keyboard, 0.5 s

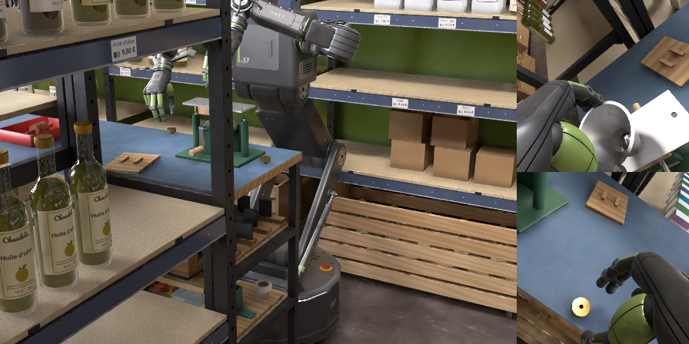R -290 549 2164, 18 98 -6, -37 1 -93, 56, tips 15 11 124, 24 82 125, 6 82 125, -10 40 66, -22 39 60. L -111 393 1918, 1 100 0, 49 0 87, 68, tips 15 -5 124, 23 -89 125, 6 -87 125, -10 -43 56, -22 -42 51. Base. Camera 607, 0 32 95, 100 1 0

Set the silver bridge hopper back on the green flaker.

R> d1 f5 s1 x1 L> d1 f1 s1 x15
